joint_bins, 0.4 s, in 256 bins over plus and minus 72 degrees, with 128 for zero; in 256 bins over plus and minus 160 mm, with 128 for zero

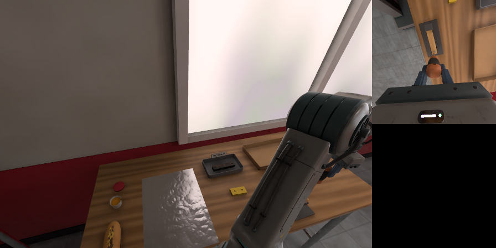R joints 57 29 -20 88 10 66 21, 233 -512 271, -1 1 -100, 99 -17 -1, 32. Torso joints 600. Base. Camera 8 125 769, 78 -24 -57, -29 -96 0

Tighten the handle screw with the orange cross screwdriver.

140 127 144 127 120 128 55 0 128 128 128 128
